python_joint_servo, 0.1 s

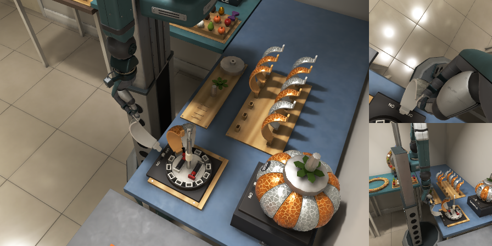R joints 100 43 136 -2 97, 35 -338 199, 57 -22 -79, -77 20 -61, 0, tips 15 39 124, 16 55 125, 7 44 63. Torso joints 935. Base. Camera 419 -863 978, -23 56 -79, 92 38 0
arm.servo_j([1.737, 0.742, 2.369, -0.027, 1.701])
arm.gripper.move(0.000)
arm.move_thumb(0.015, 0.039, 0.124)
arm.move_index(0.016, 0.055, 0.125)
arm.move_middle(0.007, 0.044, 0.063)
torso.move(0.935)
base.move(0.000, 0.000, 0.000)

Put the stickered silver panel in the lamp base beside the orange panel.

arm.servo_j([1.706, 0.744, 2.369, -0.029, 1.731])
arm.move_thumb(0.016, 0.047, 0.121)
arm.move_index(0.018, 0.045, 0.122)
